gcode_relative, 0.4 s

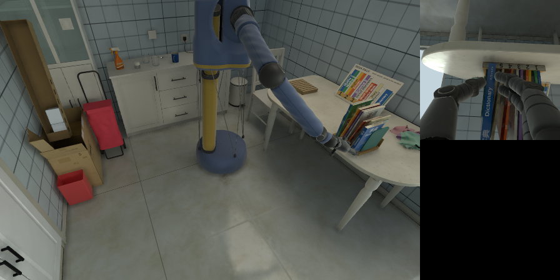R 765 -741 832, 79 37 -49, -42 91 1, 21, tips 0 -20 176, 15 18 178, -15 29 178. Base. Camera -90 -1807 1754, -2 77 -64, 100 3 1

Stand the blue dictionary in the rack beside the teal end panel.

G91 G1 X37.5 Y17.4 Z-21.0 A0.0 B0.0 C0.0 S12.3
M100 (thumb) 0.0 5.0 0.0
M100 (index) 0.0 -4.6 0.0
M100 (base) 0.1 0.0 -0.1
